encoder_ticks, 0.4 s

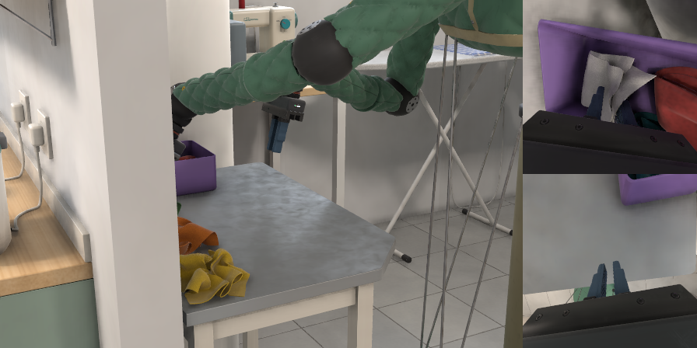R joints -2 25 -23 128 18 -99 20, 536 -185 102, 25 6 -97, 24 -97 0, 13. L joints 60 -5 -96 60 26 -71 3, 847 -264 35, 58 10 -81, -80 -14 -58, 22. Torso joints 891. Base. Camera 1019 1442 560, -25 -92 -30, -96 27 -2
2020,2332,1786,3500,2248,925,2279,13,2728,1986,960,2728,2348,1240,2077,22,891,0,0,2048

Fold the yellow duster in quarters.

1994,2337,1788,3522,2238,935,2289,20,2730,1999,962,2784,2340,1201,2096,26,891,0,0,2048
